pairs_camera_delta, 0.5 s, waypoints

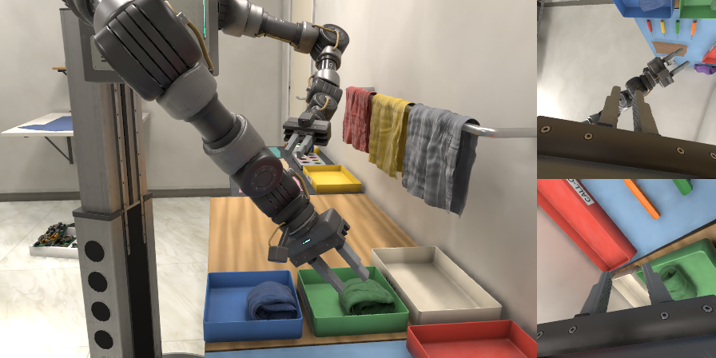R 141 173 782, 65 75 13, -67 49 55, 45. L 60 -64 1048, -38 57 -73, 92 15 -36, 19. Base. Camera 537, 1 -96 -28

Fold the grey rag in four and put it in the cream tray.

R: position x=+35 y=-45 z=+6 rotation rx=+14.5 ry=+12.4 rz=+4.7 grip=+4 | L: position x=+27 y=-8 z=-3 rotation rx=+19.3 ry=-13.8 rz=+14.3 grip=+10 | base forward=+0 left=+0 turn_left=+0.0
